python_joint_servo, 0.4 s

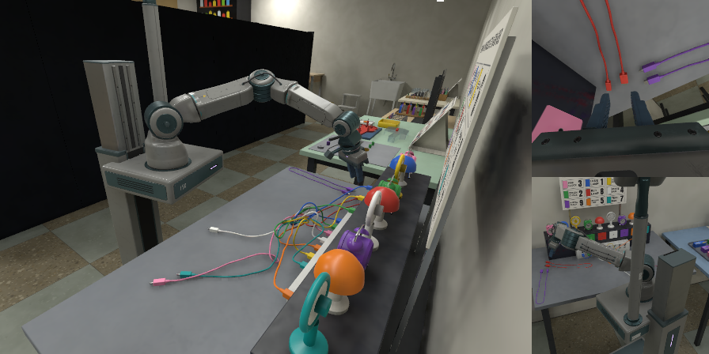R joints -50 70 -64 75 -95 -62 111, 719 255 109, 29 26 -92, -70 72 -1, 31. Torso joints 543. Camera 729 -751 526, -32 85 -42, 93 37 4
arm.servo_j([-0.872, 1.230, -1.123, 1.303, -1.652, -1.075, 1.935])
arm.gripper.move(0.031)
torso.move(0.543)

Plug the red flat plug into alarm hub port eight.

arm.servo_j([-0.807, 1.338, -1.060, 1.125, -1.609, -1.025, 1.942])
